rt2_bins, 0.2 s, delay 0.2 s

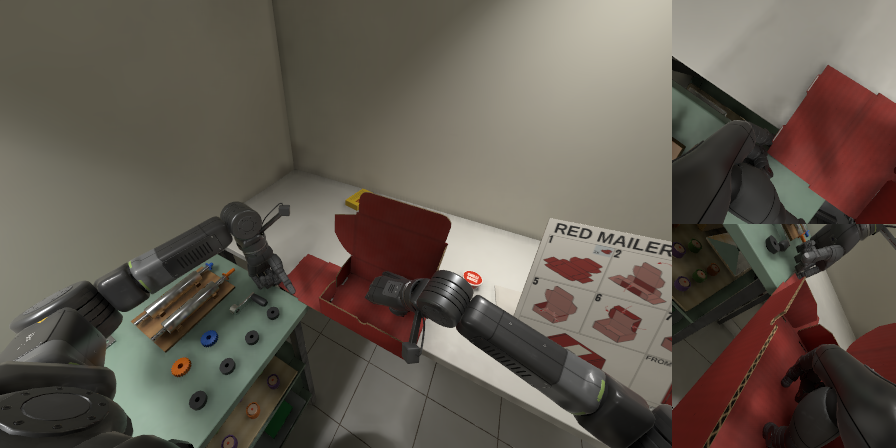R 452 57 838, 35 -5 -93, 16 99 0, 29, tips 15 16 124, 15 77 125, 6 43 74, -10 40 66, -22 39 59. L 404 308 843, -27 -68 -68, -38 -57 73, 72, tips 15 12 123, 15 -106 123, 6 -43 74, -10 -40 66, -21 -39 60. Base. Head 22 38. Camera 90 34 1392, 71 30 -64, 38 -93 -1

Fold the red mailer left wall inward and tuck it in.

0 128 128 128 128 128 128 186 128 128 128 128 128 128 128 128 128 128 128 128 128 128 128 127 127 140 126 122 122 66 128 128 128 128 128 128 128 128 128 128 128 128 128 128 128 128 128 128 128 128
